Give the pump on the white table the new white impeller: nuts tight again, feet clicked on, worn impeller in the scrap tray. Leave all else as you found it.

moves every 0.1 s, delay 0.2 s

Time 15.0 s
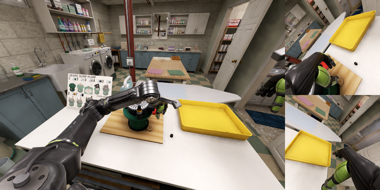C533 R618552325500600500550500587096t515488623i521606624m504606625r487607622l472604602e621528233 L525592347501600501442501419032t515477624i524430625m506430625r490459566l478461560e440576335

L461469503500503500500
L463475503
L468483503499501500500
L478494501499501501500
L488502500
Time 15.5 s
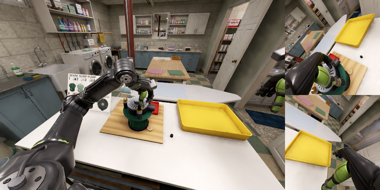C533 R618552325500600500550500587096t515488623i521606624m504606625r487607622l472604602e621528233 L502573349501600501438501421032t515477624i524430625m506430625r490459566l479461559e424568332

L496503500
L500501499500500500500
hold
hold
hold
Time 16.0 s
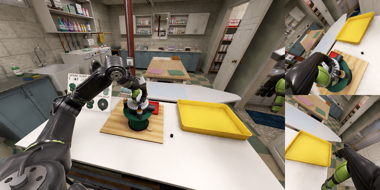C533 R618552326500600500550500587096t515488623i521606624m504606625r487607622l472604602e621528233 L496572350500600500437500422032t515477624i524430625m506430625r490459566l479461559e418568330

L499502499
L500507499
L500512498
L500515498500501500500t500496500i500504500m500505500
L499513499
L499508499t500496500i500504500m500505500
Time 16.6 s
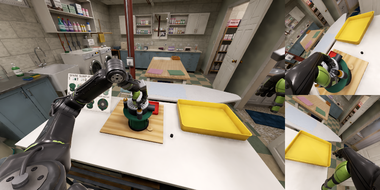C533 R618552325500600500550500587096t515488623i521606624m504606625r487607622l472604602e621528233 L496576350500600500437500422032t515477624i524430625m506430625r490459566l479461559e417569329

L500503498t500497500i500504500m500505500
R500499499 Lt500497500i500504500m500505500
Lt500497500i500504500m500505500
L500499499t500496500i500504500m500505500
Li500504500m500505500
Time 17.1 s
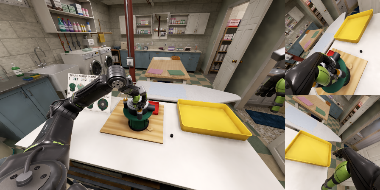C533 R618552326500600500550500587096t515488623i521606624m504606625r487607622l472604602e621528233 L496580350500600500437500423019t515471624i524436625m506438625r490459566l479461559e415571328

Lt500499500i500505500m500499500
Lt500501500i500505500m500499499
Li500505500
Lt500498500i499501500m500502500
Lt500490497i499503498m499505498r500500498l500500499
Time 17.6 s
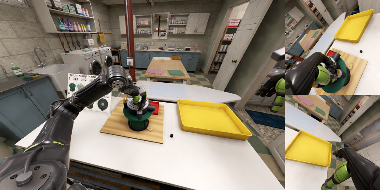C533 R618552326500600500550500587096t515488623i521606624m504606625r487607622l472604602e621528233 L496580350500600500437500423013t515469624i524443626m507440626r490459566l479461559e415571328

L499497499t501487496i498505497m499507497r500500497l500500497
L499496499t501487496i499506497
L500494499t501486496i498508497m500508497r500500497l501500497
L500493499t501484495i498509497m500509497r500500497
Lt501481494i498509497m500509496r500500497l501499498
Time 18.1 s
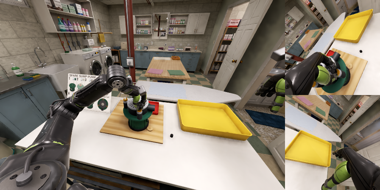C533 R618552326500600500550500587096t515488623i521606624m504606625r487607622l472604602e621528233 L496580350500600500437500423010t516467624i524444625m506441625r490460564l479461557e415571328

L500498499t501484494i498508497m500508496r500500497l500500498
L500498499t502484495l500500498
L499498499r500499497l500500498
L499498499
L500497499
